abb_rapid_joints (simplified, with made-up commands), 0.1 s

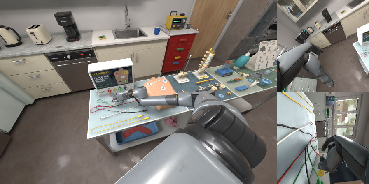R joints 18 60 -53 91 -5 15 5, 605 -197 67, 77 13 -63, 5 97 25, 10, tips 17 28 108, 26 65 109, 6 44 75, -13 41 67. L joints 88 90 -39 108 95 -97 42, 521 294 598, 0 0 -100, -100 0 0, 96, tips 17 13 122, 29 -106 123, 6 -107 125, -18 -107 121. Torso joints 707. Base. Head -36 47. Camera 114 -46 661, 55 -40 -74, -59 -81 0
T_ROB_R: MoveAbsJ [18.3,59.6,-52.6,90.9,-5.4,14.6,5.3], v10, fine, tool0;
T_ROB_R: g_MoveTo 9.8;
T_ROB_R: Set_thumb [17.3,28.1,107.6];
T_ROB_R: Set_index [25.6,64.8,108.8];
T_ROB_R: Set_middle [5.6,44.0,74.9];
T_ROB_R: Set_ring [-13.1,40.6,66.5];
T_ROB_L: MoveAbsJ [88.0,89.8,-39.5,107.9,94.7,-97.4,42.1], v10, fine, tool0;
T_ROB_L: g_MoveTo 96.0;
T_ROB_L: Set_thumb [16.9,12.7,121.9];
T_ROB_L: Set_index [29.1,-106.0,123.5];
T_ROB_L: Set_middle [5.6,-106.9,124.6];
T_ROB_L: Set_ring [-18.0,-107.0,121.0];
Set_torso [707.5];
Set_base [0.0,0.0,0.0];
Set_head [-35.8,47.4];

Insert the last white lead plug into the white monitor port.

T_ROB_R: MoveAbsJ [22.9,59.9,-58.1,89.7,-7.3,21.3,5.4], v300, fine, tool0;
T_ROB_R: g_MoveTo 10.3;
T_ROB_R: Set_thumb [17.2,27.8,107.9];
T_ROB_R: Set_index [25.4,64.4,108.9];
T_ROB_R: Set_middle [5.6,43.3,74.3];
T_ROB_R: Set_ring [-13.4,40.7,65.8];
